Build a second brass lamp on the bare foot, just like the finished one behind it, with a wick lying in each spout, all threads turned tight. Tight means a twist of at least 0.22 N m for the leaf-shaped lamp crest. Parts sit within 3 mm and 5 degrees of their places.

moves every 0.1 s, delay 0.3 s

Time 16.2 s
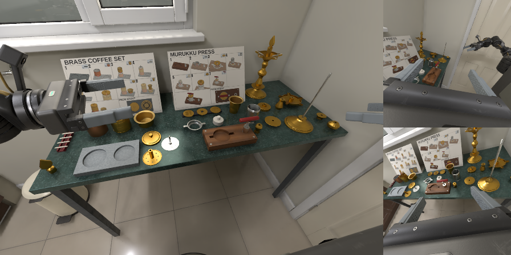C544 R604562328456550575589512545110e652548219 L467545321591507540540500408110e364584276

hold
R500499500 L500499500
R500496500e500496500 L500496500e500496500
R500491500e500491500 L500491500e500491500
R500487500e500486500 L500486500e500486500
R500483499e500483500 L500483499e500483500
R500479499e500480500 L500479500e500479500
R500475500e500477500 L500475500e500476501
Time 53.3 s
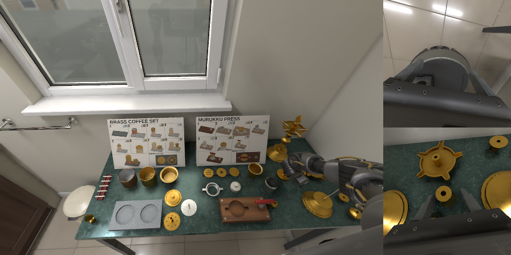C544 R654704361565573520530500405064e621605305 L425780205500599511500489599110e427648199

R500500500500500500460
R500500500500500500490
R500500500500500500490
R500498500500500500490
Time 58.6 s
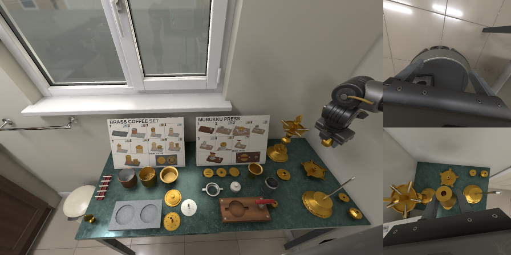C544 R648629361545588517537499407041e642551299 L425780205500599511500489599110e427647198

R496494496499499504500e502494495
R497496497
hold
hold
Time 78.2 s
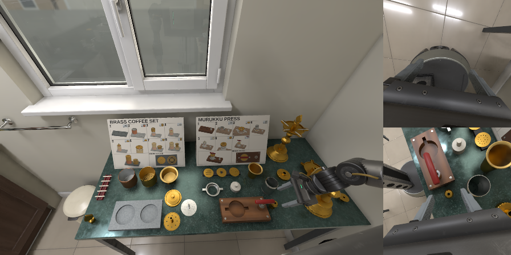C544 R601681323453588505511500599064e650573280 L425780205500599511500489599110e427647198

hold
hold
hold
R498511500500500500485
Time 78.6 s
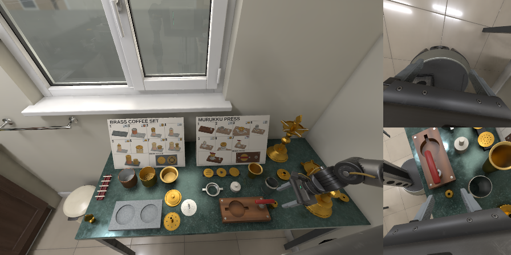C544 R601682323453588504509500600064e650573281 L425780205500599511500489599110e427648199

R497523500
R495532500
R496533501
R496531501
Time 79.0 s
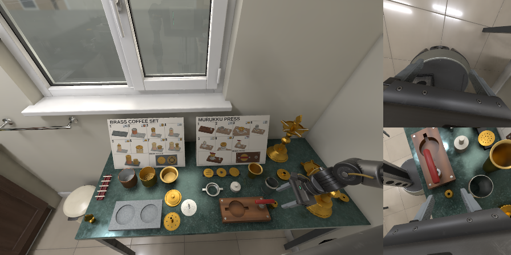C544 R601685323453588504509500600064e650574282 L425780205500599511500489599110e427648199

R497527500
R498519499501500499500
R499513500
hold
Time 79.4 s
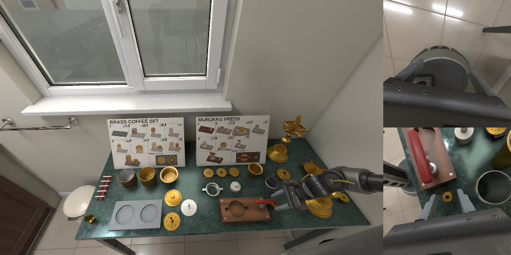C544 R599698323453588504509501600049e645584285 L425780205500599511500489599110e427648198

hold
R501500500
hold
R500500500
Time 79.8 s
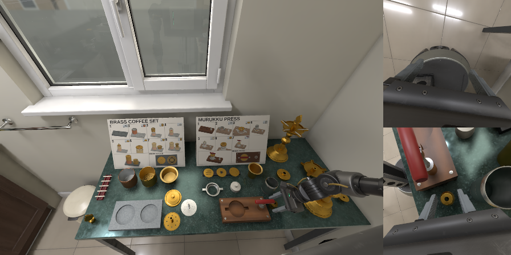C544 R599702323453588505509500600049e643588286 L425780205500599511500489599110e427648199

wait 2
R500500500500500500460
R500500500500500500460
R500500500500500500460
R500499500500500500460
R500500500500500500467
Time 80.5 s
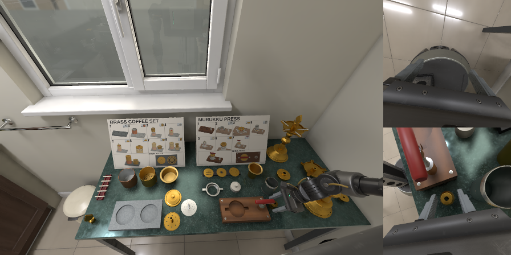C544 R599702323453588505509500600049e643588286 L425780205500599511500489599110e427648199

hold
R500492500
R502480500
R504471500
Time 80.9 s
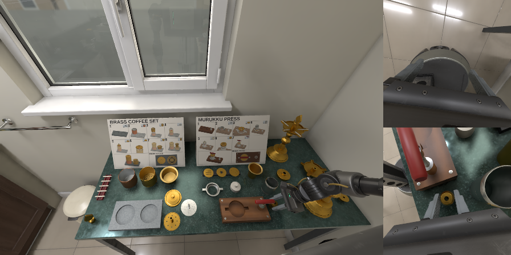C544 R599702323453588505509500600033e643588286 L425780205500599511500489599110e427648199

R503471499
R502477499
R501485500
R501493500
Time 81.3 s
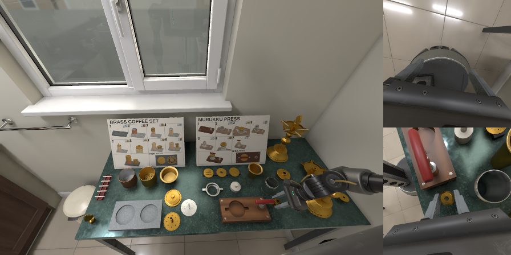C544 R600695323454588505509500600033e646583284 L425780205500599511500489599110e427648198

hold
hold
hold
R500490500
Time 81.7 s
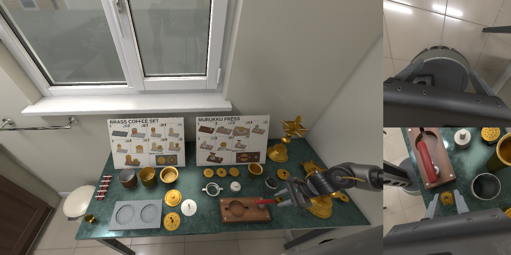C544 R600689323453588505509500600033e648578283 L425780205500599511500489599110e427648199

R500481500
R500478500
R499481500
R500485500
R500490500
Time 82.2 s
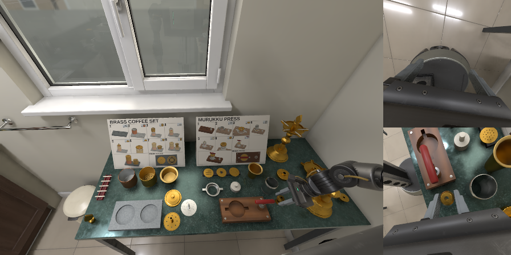C544 R600686323454588505509500600033e649576282 L425780205500599511500489599110e427648198

R500494500
hold
hold
hold
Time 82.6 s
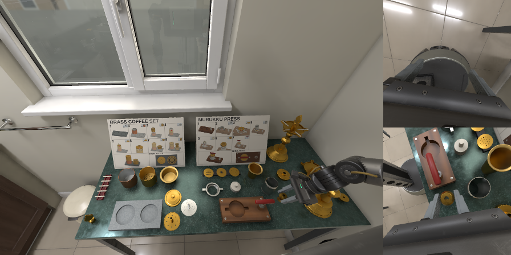C544 R600680323454588505509500600033e650572280 L425780205500599511500489599110e427648199

hold
R501498501500502500500
R503495502500506500500
R506491503500510500500
R509487504500514500500
R512483505500519500500
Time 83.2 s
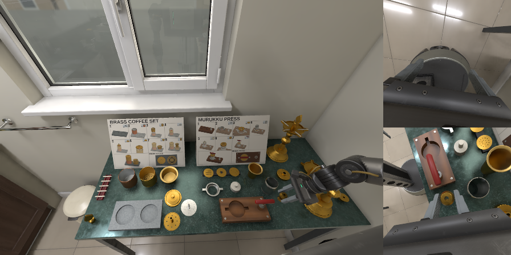C544 R601679323453588505510500599033e650571280 L425780205500599511500489599110e427648198

R515480506500523500500
R518477507500527500500
R522474507500531500500
R525471506500535500500e507471479
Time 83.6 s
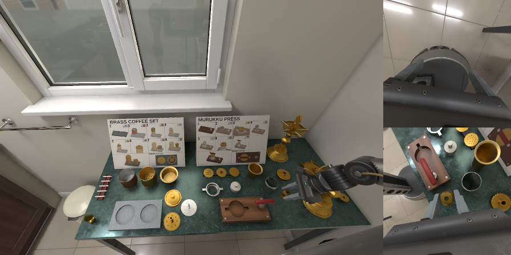C544 R604674325455589513529500596033e652566277 L425780205500599511500489599110e427648198

R527468505500538501500e505471475
R528466503501540501500e503473475
R530466500500542500500e502475474
R531466499500542500500e501480474
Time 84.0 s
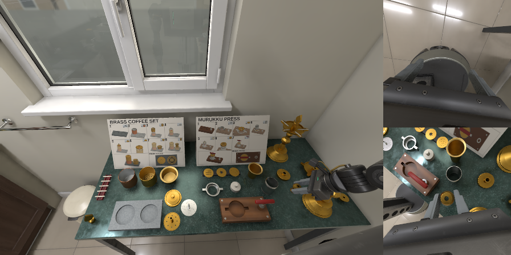C544 R613664327465589530566500575033e655554269 L425780205500599511500489599110e427648198

R529467498500540500500e501486474
R529468497500538500500e500490478
R526471495500534500500e500495482
R525473494500531500500e500499486
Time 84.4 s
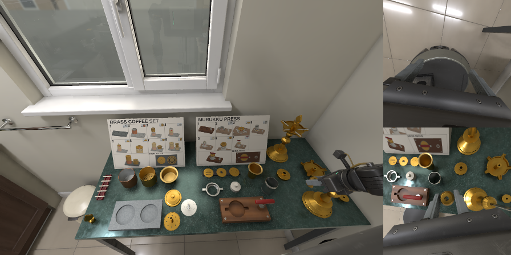C544 R625651328487588545596501526033e656544259 L425780205500599511500489599110e427647198

R523474494500529499500e500499492
R521476494500527499500e500501497
R519477493499525500500e500502501
R517479493499522500500e500503503
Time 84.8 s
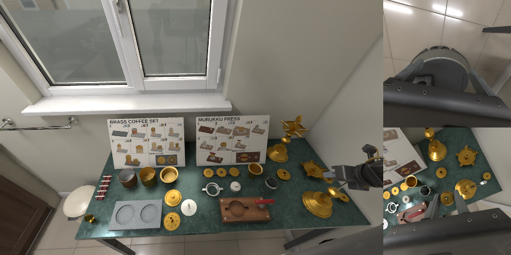C544 R636639326510588546597501477033e656541250 L425780205500599511500489599110e427648198

R516480493499520500500e501503504 Le500500501
R514483493500518500500e500503505
R512484494500516500500e500503506
R510488495499513499500e501503505
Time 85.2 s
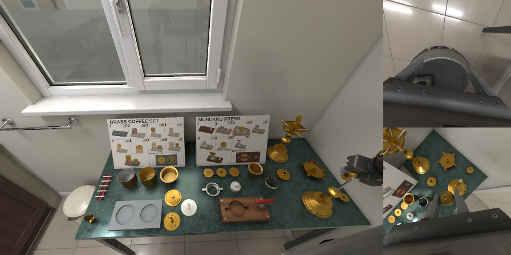C544 R645628323527588538581500442033e656541249 L425780205500599511500489599110e427647198

R508490496499509499500
R505493497500506500500
R502496498500504500500
hold
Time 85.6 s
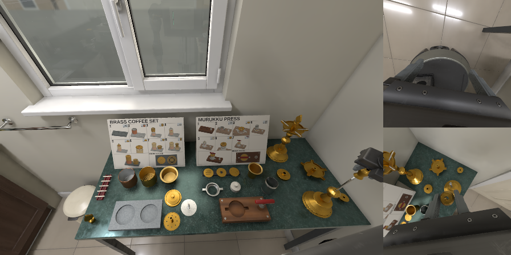C544 R649623321534588532568501427033e656542250 L425780205500599511500489599110e427647198

hold
hold
hold
R500509501500503500500
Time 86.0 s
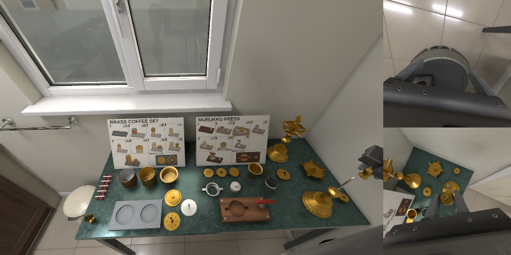C544 R651621320536588530563500423033e656542251 L425780205500599511500489599110e427648198

R501519502500506500500e499502517
R501524503500507500500
R501521503500506500500
R500515502500505500500
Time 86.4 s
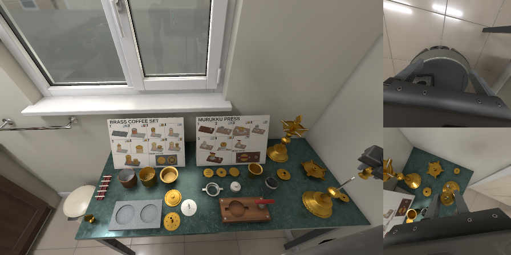C544 R651622320536588529562500422033e656543252 L425780205500599511500489599110e427647199

R500510500
R500504500500502500500
hold
hold
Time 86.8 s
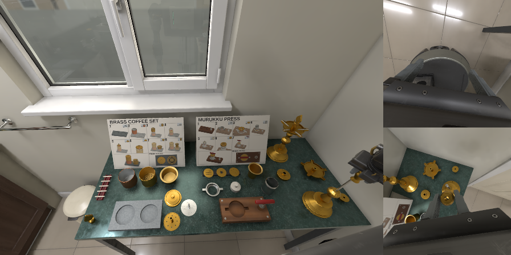C544 R651631321539589526555500417033e656545258 L425780205500599511500489599110e427647198

hold
hold
hold
hold
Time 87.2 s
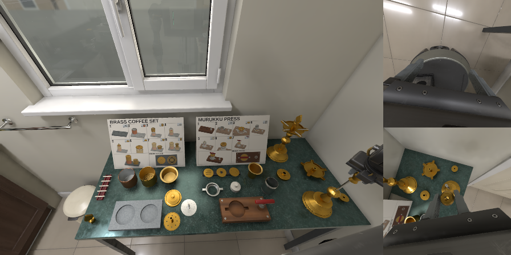C544 R651632321539589525554500416033e656546259 L425780205500599511500489599110e427647198

R509500506
R517501511
R519503512
R514504509
R507506505
R502509502
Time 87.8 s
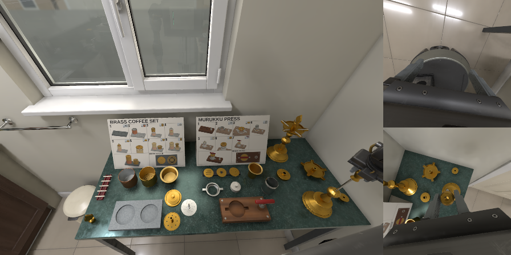C544 R657633325539589525554500416033e656546259 L425780205500599511500489599110e427647198

R499516500
R499525500
R500537500
R500545500500500500500
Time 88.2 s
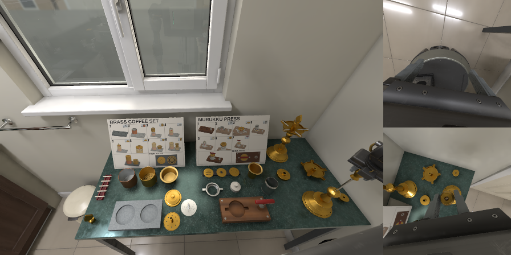C544 R659636326539589525554500416033e656546260 L425780205500599511500489599110e427648199

R500543499
R499536499
R499526499
R499518499
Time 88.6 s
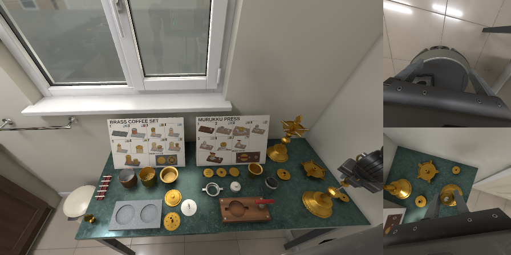C544 R659652326539589525554500416033e655551265 L425780205500599511500489599110e427648198

R499511499
R500505500
R499501500
hold
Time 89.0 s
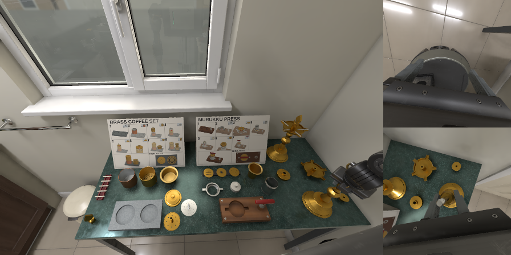C544 R659663326539588525554500416033e655556270 L425780205500599511500489599110e427647198

hold
hold
R500501500500500500531
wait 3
R500500500
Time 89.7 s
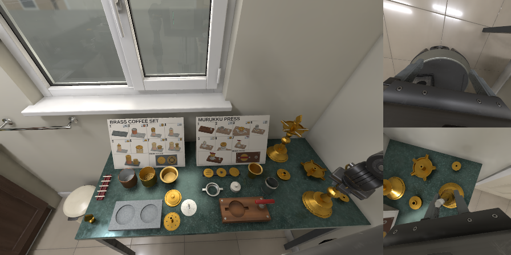C544 R659663326540588525554500416033e655557271 L425780205500599511500489599110e427648199

hold
R494496496
R484490489
R484480490501498499500
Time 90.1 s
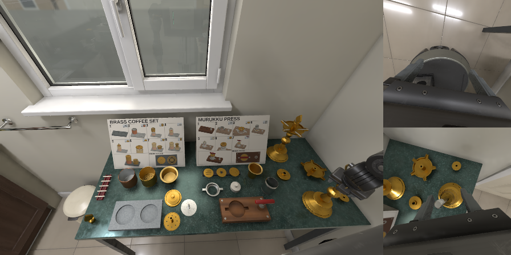C544 R659664326539588525554500416064e654557271 L425780205500599511500489599110e427648198

R498468499501496498500
R519463510502494497500
R536465520502493497500
R549475523503492496500e502488482
